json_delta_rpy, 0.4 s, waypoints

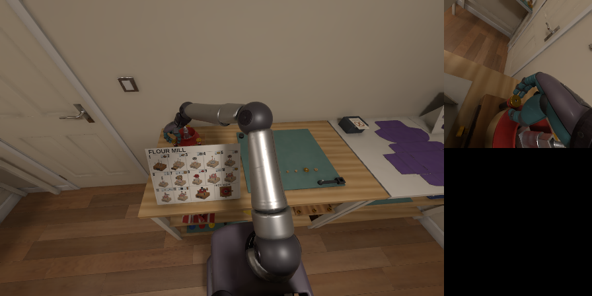R 605 369 156, 0 0 -100, 28 96 0, 32, tips 16 23 124, 23 70 125, 6 71 125, -10 40 66, -21 39 60. Base. Camera 20 149 759, 65 -5 -76, -8 -100 0

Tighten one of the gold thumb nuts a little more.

{"arm": {"position": {"x": 0.2, "y": 2.0, "z": 0.0}, "grip": 0.24, "thumb": {"thumb_x": -1.0, "thumb_y": 3.9, "thumb_z": -0.5}, "index": {"index_x": 0.0, "index_y": -6.2, "index_z": 0.0}, "middle": {"middle_x": 0.0, "middle_y": -6.2, "middle_z": 0.0}, "ring": {"ring_x": -0.1, "ring_y": 0.1, "ring_z": -0.6}, "little": {"little_x": -0.5, "little_y": 0.1, "little_z": -0.7}}}
